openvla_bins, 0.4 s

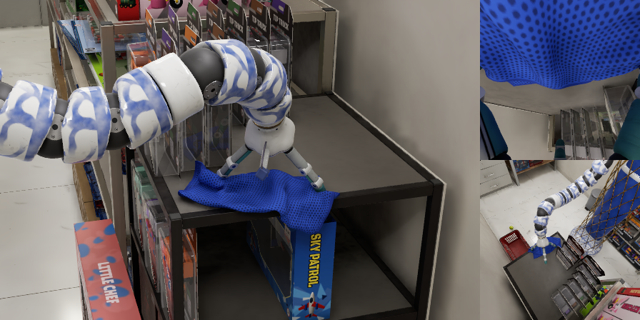R 62 8 1429, 9 53 84, -78 -49 39, 142, tips 0 -108 127, 96 55 128, -96 55 129. Camera 1472, 1 -91 -41

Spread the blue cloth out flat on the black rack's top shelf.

107 136 106 137 80 107 255 128 128 128 128 128 128 128 128 128
